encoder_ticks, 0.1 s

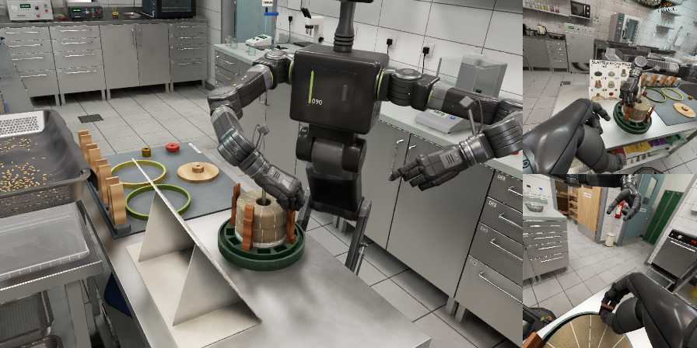R joints 79 7 -79 48 121 -78 -46, 493 58 161, -40 9 -91, 5 100 7, 5, tips 16 35 124, 24 56 125, 6 56 125, -10 43 56, -22 42 51. L joints 82 75 -75 87 137 -71 -8, 431 317 292, -35 -62 -70, -87 49 0, 43, tips 15 -7 124, 15 -86 125, 6 -44 74, -10 -40 66, -22 -39 59. Torso joints 374. Base. Camera 1427 405 741, -81 -38 -45, -45 89 5
2946,2128,1148,2589,3426,1163,1526,5,16,35,124,24,56,125,6,56,125,-10,43,56,-22,42,51,2976,2902,1199,3035,3612,1239,1955,43,15,-7,124,15,-86,125,6,-44,74,-10,-40,66,-22,-39,59,374,0,0,2048

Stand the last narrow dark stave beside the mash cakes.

2952,2132,1150,2599,3426,1160,1537,8,16,34,124,24,58,125,6,58,125,-11,43,56,-21,41,52,2976,2903,1199,3036,3612,1239,1956,43,15,-7,124,15,-86,125,6,-44,74,-10,-40,66,-21,-39,59,374,0,0,2048
